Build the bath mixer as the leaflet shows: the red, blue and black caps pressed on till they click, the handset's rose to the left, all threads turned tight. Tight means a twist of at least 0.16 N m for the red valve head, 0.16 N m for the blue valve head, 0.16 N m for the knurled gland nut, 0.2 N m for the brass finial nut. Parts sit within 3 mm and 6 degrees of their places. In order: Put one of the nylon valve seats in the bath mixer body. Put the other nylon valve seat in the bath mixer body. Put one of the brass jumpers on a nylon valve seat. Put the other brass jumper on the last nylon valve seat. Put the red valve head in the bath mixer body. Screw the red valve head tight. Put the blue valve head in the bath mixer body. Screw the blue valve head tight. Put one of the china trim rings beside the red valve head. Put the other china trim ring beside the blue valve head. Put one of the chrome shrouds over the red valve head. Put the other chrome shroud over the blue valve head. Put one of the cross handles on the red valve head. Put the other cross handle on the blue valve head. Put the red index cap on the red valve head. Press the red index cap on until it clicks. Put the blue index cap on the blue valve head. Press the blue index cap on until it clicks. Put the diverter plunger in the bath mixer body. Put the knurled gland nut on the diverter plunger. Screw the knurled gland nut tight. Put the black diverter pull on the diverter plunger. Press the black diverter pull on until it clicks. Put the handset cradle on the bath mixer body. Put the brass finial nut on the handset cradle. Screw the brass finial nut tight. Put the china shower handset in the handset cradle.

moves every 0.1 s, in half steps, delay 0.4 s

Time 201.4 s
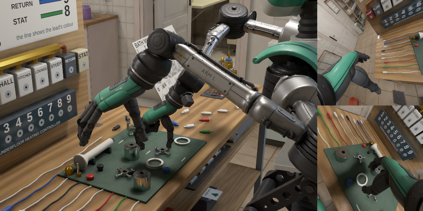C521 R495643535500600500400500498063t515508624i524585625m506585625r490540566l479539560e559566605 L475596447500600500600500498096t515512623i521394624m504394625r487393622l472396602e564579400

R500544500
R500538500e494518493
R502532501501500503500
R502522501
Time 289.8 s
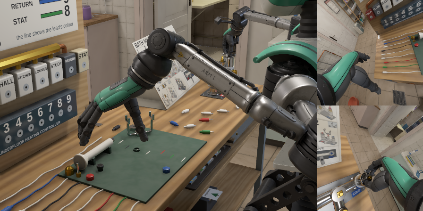C521 R580626738500600500484500599022t514526624i524563625m507564625r490543556l478542551e630581643 L475596447500600500600500498096t515512623i521394624m504394625r487393622l472396602e564579400

Rt501503500i500499500m500498500
Rt500499500i500501500m500501500
Rt500499500i500501500m500501500
Rt500498500i500502500m500502500
Rt501498500i500503500m500502500
Rt501495499i500507500m500507499r500499501l500499501
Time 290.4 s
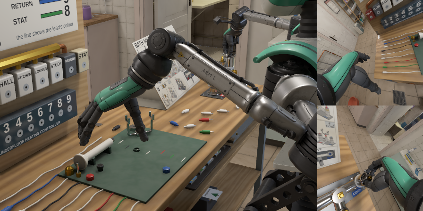C521 R580626738500600500486500599024t513525625i523564625m507565626r490543556l478542551e630581643 L475596447500600500600500498096t515512623i521394624m504394625r487393622l472396602e564579400

Rt502494499i500509500m500508499r500499502l500500503
Rt501497500m500505500r500498506l500499503
Rt501500500i500503500r500499504l501498506
R502498501t500502500
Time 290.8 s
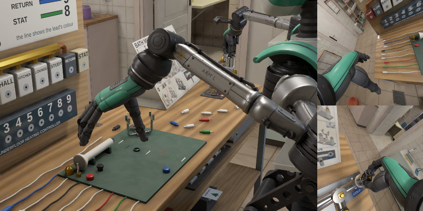C521 R580626738500600500485500599029t513522625i523566625m507567625r490543556l478542551e630581643 L475596447500600500600500498096t515512623i521394624m504394625r487393622l472396602e564579400

R502490501i500499500r500499503l500500503
R500480500l500500502
R500466500r500499503
R500458500r500500502
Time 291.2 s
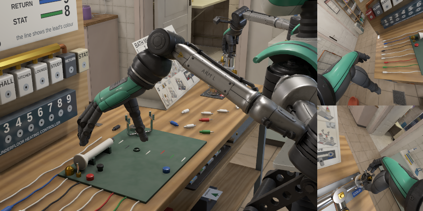C521 R580626738500600500485500599040t515519624i523574625m507573625r490541561l478540556e630581643 L475596447500600500600500498096t515512623i521394624m504394625r487393622l472396602e564579400

R500460500
R500468500r500501501
R500482500r500501501
R500494500
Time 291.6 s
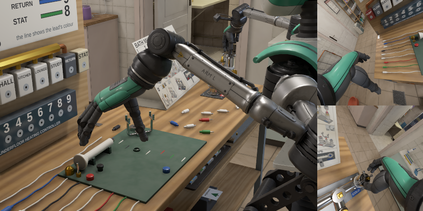C521 R580620738500600500486500599038t515520624i523573625m507573625r490539564l478539559e629579643 L475596447500600500600500498096t515512623i521394624m504394625r487393622l472396602e564579400

hold
hold
hold
B500505500
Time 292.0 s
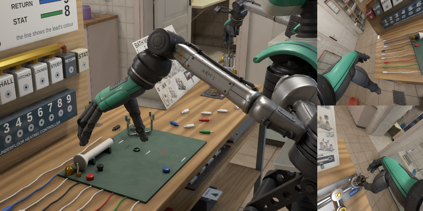C521 R580615738500600500485500599038t515520624i523573625m507573625r490540566l478539559e629578643 L475596447500600500600500498096t515512623i521394624m504394625r487393622l472396602e564579400

B500514500
B500524500
B500533500
B500541500
B499547500
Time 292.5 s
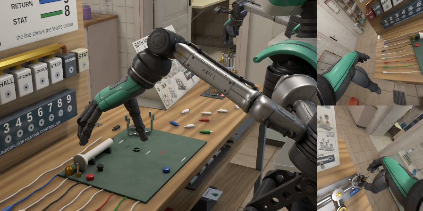C521 R579616737500600499486501599038t515520624i523573625m507573625r490540566l478539559e627578641 L475595446499600499600501498096t515512623i521394624m504394625r487393622l472396602e563579398

B499552500
B500555500
B500557500
B499557500
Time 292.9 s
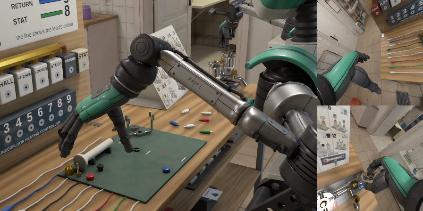C521 R569615718500600500485500599038t515520624i523573625m507573625r490540566l478539559e619578626 L464596428500600500600500498096t515512623i521394624m504394625r487393622l472396602e555579383

B499555500
B500551500
B500546500
B500538500
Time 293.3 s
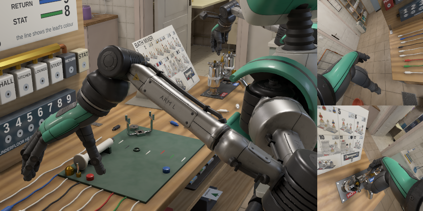C521 R558615700500600500485500599038t515520624i523573625m507573625r490540566l478539559e608578605 L454596409500600500600500498096t515512623i521394624m504394625r487393622l472396602e543579362

B500530500
B500521500
B500511500
hold
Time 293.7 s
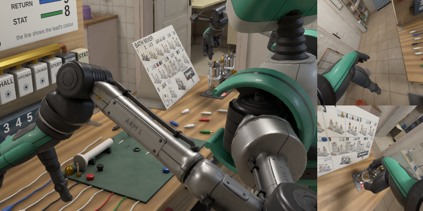C521 R549614682500600500486500599038t515520624i523573625m507573625r490540566l478539559e598578587 L444596391500600500600500498096t515512623i521394624m504394625r487393622l472396602e533579344

hold
hold
hold
hold
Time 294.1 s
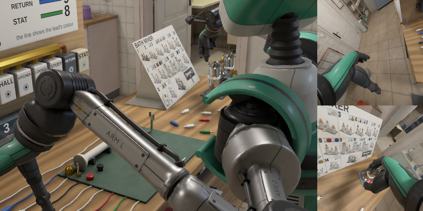C521 R546615677500600500486500599038t515520624i523573625m507573625r490540566l478539559e595578582 L442596386500600500600500498096t515512623i521394624m504394625r487393622l472396602e531579339

hold
hold
hold
hold
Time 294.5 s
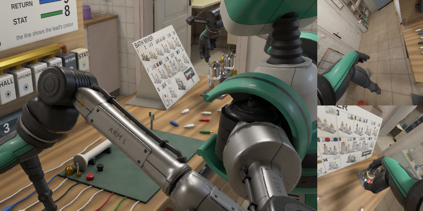C521 R546615677500600500486500599038t515520624i523573625m507573625r490540566l478539559e595578582 L442596387500600500600500498096t515512623i521394624m504394625r487393622l472396602e531579339

R497498497500498500500
R488498480500492500500t500502500m500499500
R478500463500482500500t501508499i500497500m499496499r500500499l501500499
R465500441500470500500t500502500i500499500m500499500r500500501l501500500
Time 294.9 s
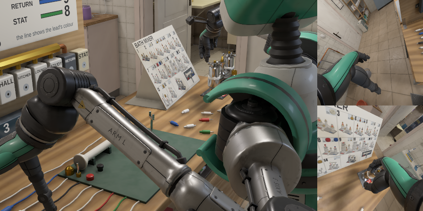C521 R546615677500600500485500599038t515520624i523573625m507573625r490540566l478539559e595578582 L442596387500600500600500498096t515512623i521394624m504394625r487393622l472396602e531579339

R454500421500460500500t501507499i500496499m500496499r500500499l500500499
R448500408500454500500t500497501i500501501m500501501r500500501l500500501
R444498404497452501500t500496501i500501501
R442500403497450501500
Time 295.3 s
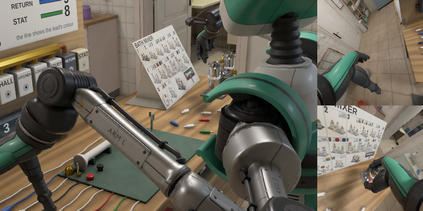C521 R540615668500600500469500595032t515524624i523571625m506571625r490540566l479539559e602579581 L442596387500600500600500498096t515512623i521394624m504394625r487393622l472396602e531579339

R443500406497450501500m500501500
R443500406497452501500
R444498404497452501500
R442500403498450499500
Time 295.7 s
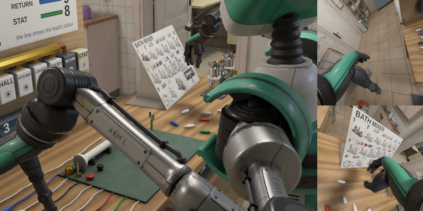C521 R530615650500600501441500581035t515522624i523572626m506572626r490540566l479539560e610579579 L442596387500600500600500498096t515512623i521394624m504394625r487393622l472396602e531579339

R441498405498450499500
R441498405497452501500
R444500404497452501500
R444500404500452500500e473500509
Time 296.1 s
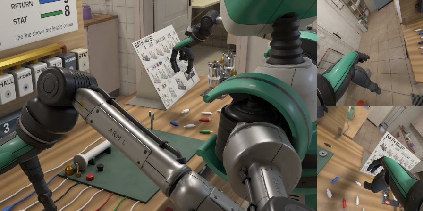C521 R516615627501600501414500551036t515521625i523572626m506572625r490540566l479539560e612579579 L442596387500600500600500498096t515512623i521394624m504394625r487393622l472396602e531579339

R444500404500450500500e468494509
R443498406497452501500e462500509
R443500406497452501500
R443500406500452500500
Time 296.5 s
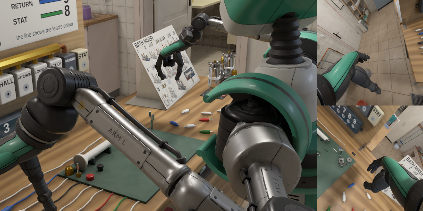C521 R505615609501600501402501522036t515521625i523572626m506572625r490540566l479539560e607579580 L442596387500600500600500498096t515512623i521394624m504394625r487393622l472396602e531579339

R443500406500452500500
R444498404497452501500
R445500407497452501500
R445500407500452500500e420502496
